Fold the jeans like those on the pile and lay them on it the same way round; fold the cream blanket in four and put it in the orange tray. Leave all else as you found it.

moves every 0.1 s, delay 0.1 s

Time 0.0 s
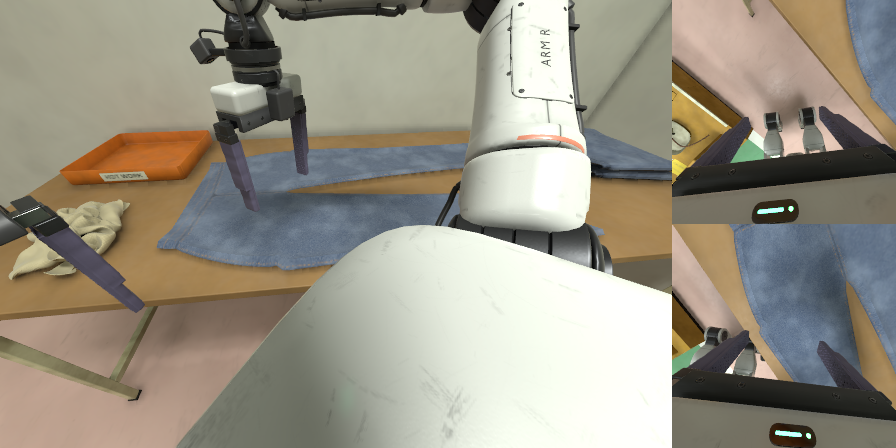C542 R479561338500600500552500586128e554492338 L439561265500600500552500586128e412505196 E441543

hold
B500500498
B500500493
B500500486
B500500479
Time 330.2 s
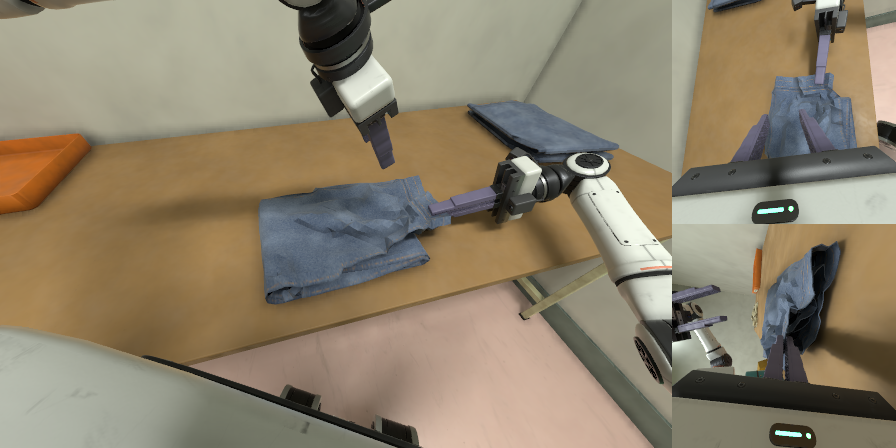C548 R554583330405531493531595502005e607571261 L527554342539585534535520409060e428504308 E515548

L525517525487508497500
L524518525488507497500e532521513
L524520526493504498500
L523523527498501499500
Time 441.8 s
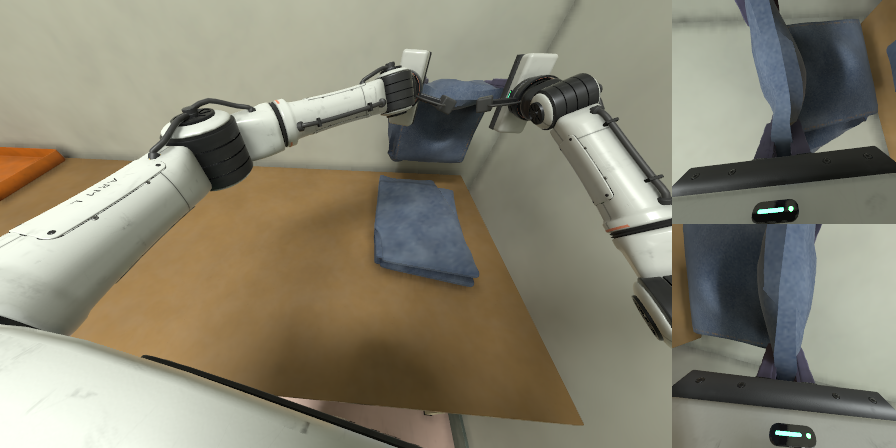C548 R600549405512523597503403523016e603560270 L561549411546522586492597479015e465539315 E515548

hold
hold
Re496505501
R499498499e490511502
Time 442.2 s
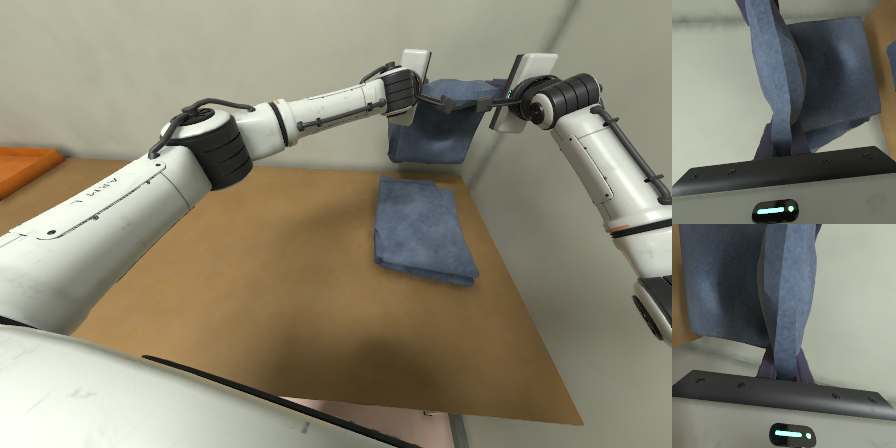C548 R600549405512523597503403523016e602560270 L561549411546522586492597479015e465539315 E515548

Re487513503
Re486512503
Re486511503
L500499500
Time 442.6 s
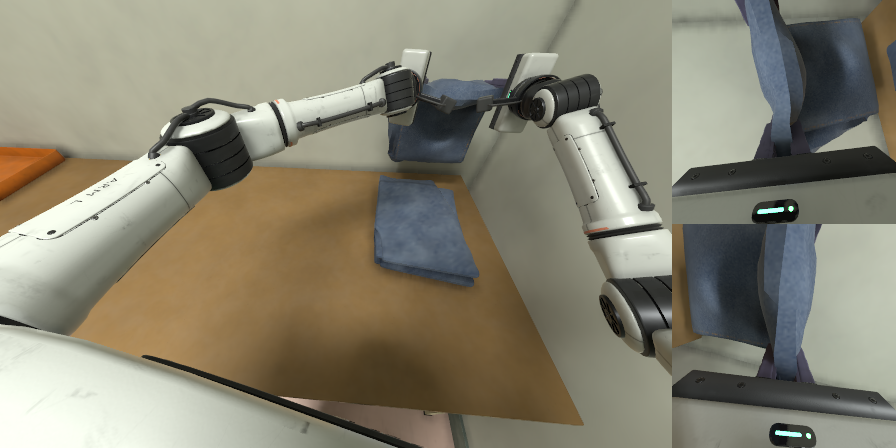C548 R600549405512523597503403523016e596565271 L561549411546522586492597479015e465539315 E515548

hold
hold
hold
hold
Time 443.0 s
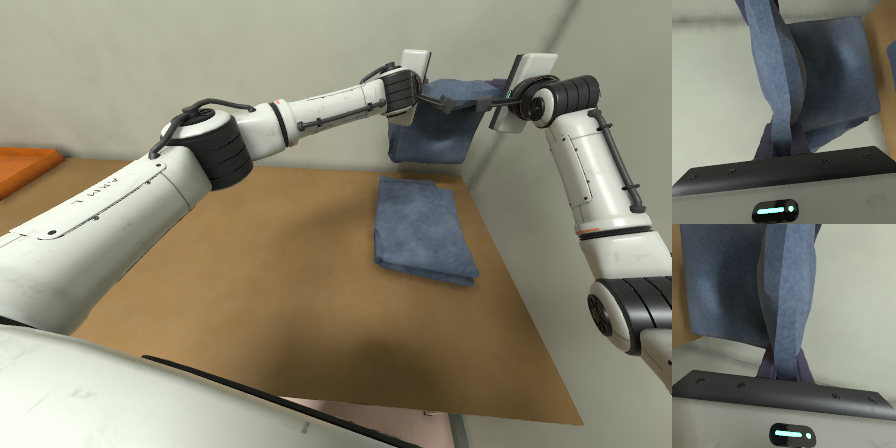C548 R600549405512523597503403523016e596566271 L561549411546522586492597479015e465539315 E515548

hold
hold
hold
hold
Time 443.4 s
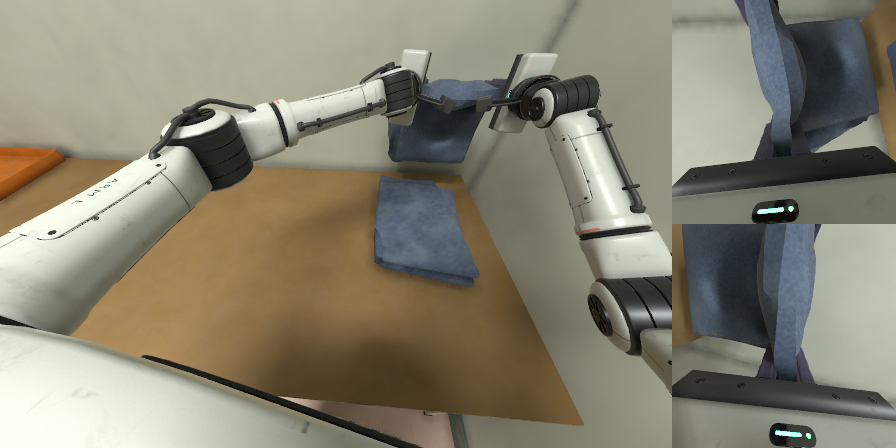C548 R600549405512523597503403523016e596566271 L561549411546522586492597479015e465539315 E515548

hold
hold
hold
R500502502 L500501502
R500505505 L500504505
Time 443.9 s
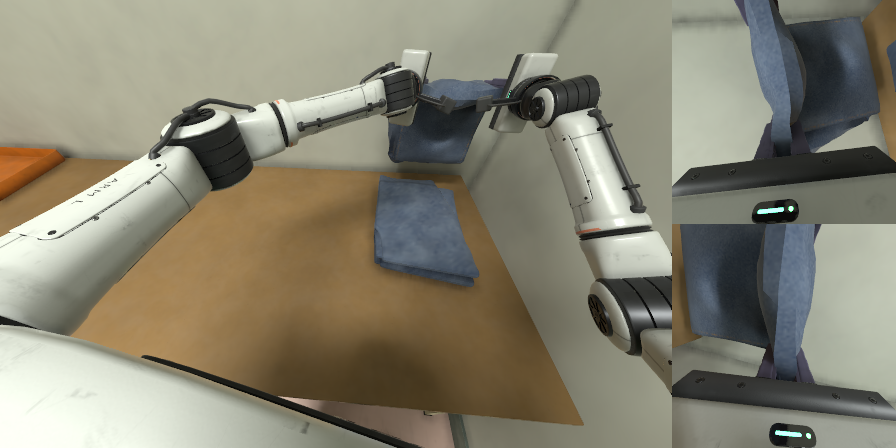C548 R600549405512523597503403523016e596566272 L561550411546522586492597479015e465539315 E515548

R500508507 L500509507
R500510507 L500511508
R499512506 L500512507
R499512504 L500512505
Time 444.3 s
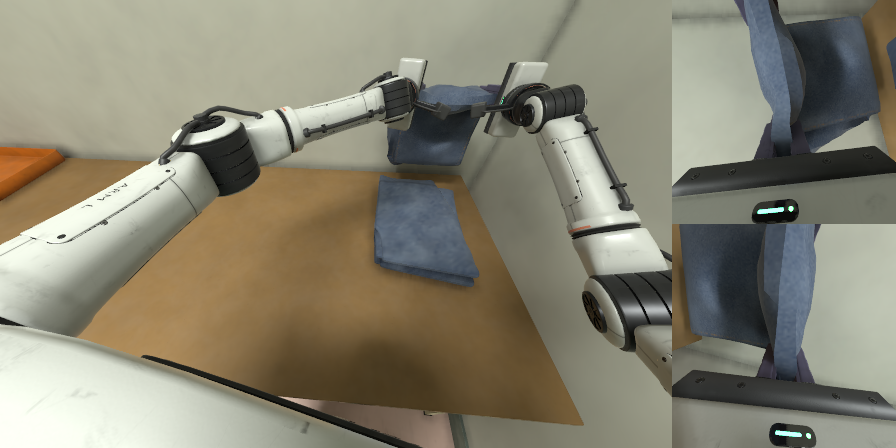C548 R600554408512523597503403523016e594565273 L561555414546522586492597479015e468541314 E515548

R500513502 L500512502
R500513500 L500513500
R500514498 L500514499
R499514497 L500514498e500504500
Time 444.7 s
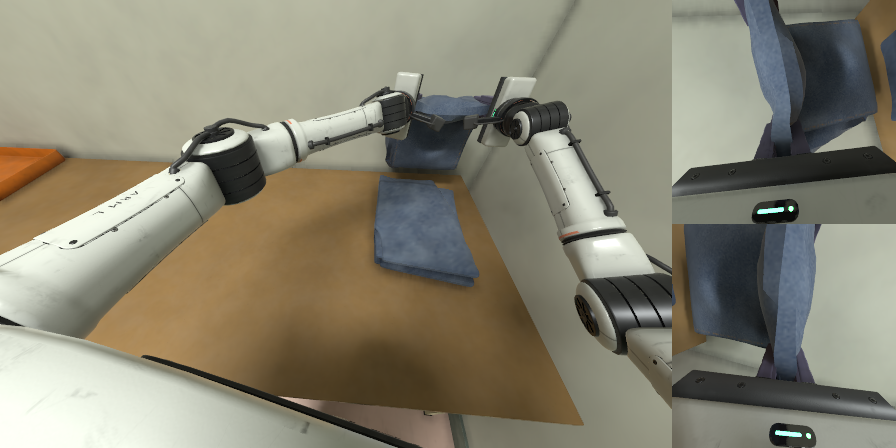C548 R600561409512523597503403523016e593568272 L561561415546522586492597479015e469545313 E515548

R500514496 L499513497e498505500
R500512496 L499512496
R499511495 L499511495
R499509494 L499508494500500500500
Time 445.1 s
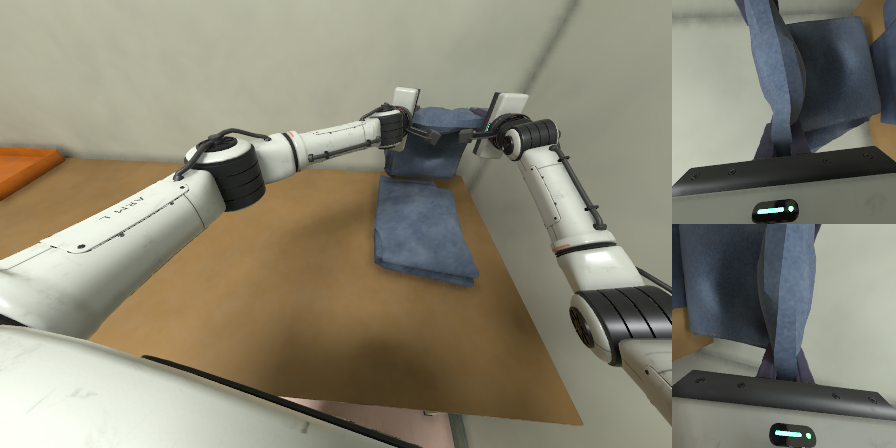C548 R600567407512523597503403523016e593572270 L561568413546522586492597479015e468548313 E515548

R498508491 L498507492
R498506489 L498507490
R498507487500500500500 L498507488
R497506486 L498506486500500499500
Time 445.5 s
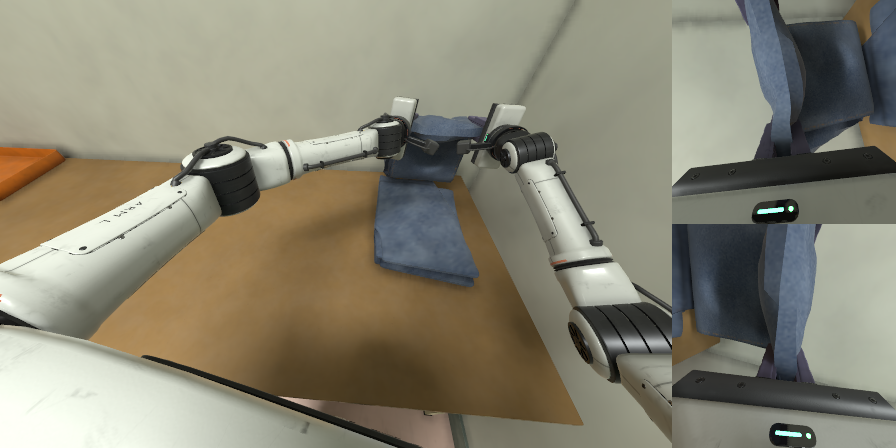C548 R599571403512523597503403523016e594577266 L560571409546523586491597479015e465551314 E515548

R497505485500499500500 L497505485
R497503485500499500500 L497502485500500500500
R498501488 L498501488
R499500491500500500500 L499501491
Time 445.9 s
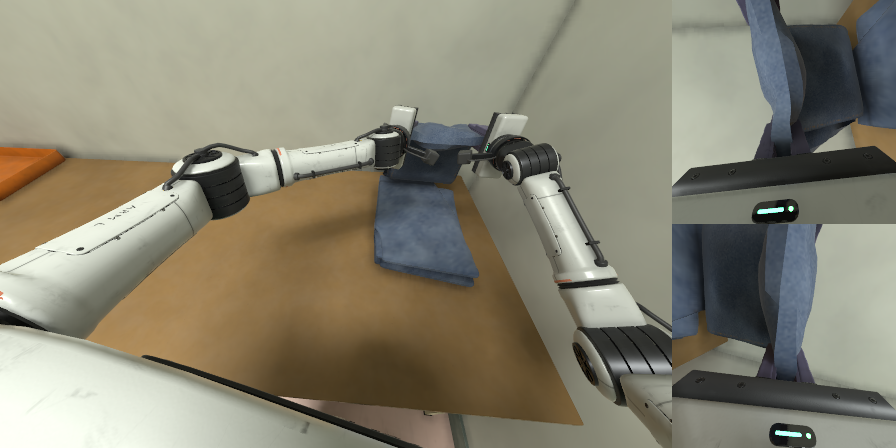C548 R598573397512524596503403523016e596581261 L559573403546524585492597478015e460553314 E515548

hold
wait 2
R499498499
L500498499
L500497498
